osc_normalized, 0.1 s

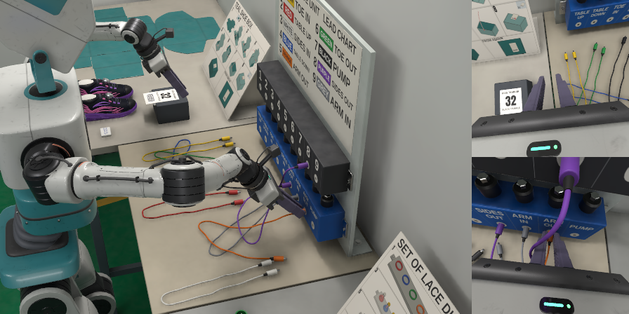R 651 -193 921, 66 -1 -75, -2 -100 0, 16. L 465 361 1020, 50 -1 -87, -2 -100 0, 27. Base. Camera 144 -1413 2047, 22 78 -58, 96 -28 -2

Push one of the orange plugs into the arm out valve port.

[0.000, 0.000, 0.000, 0.000, 0.000, 0.000, 0.59, 0.000, 0.000, 0.000, 0.000, 0.000, 0.000, 0.58, -0.002, 0.000, -0.001]
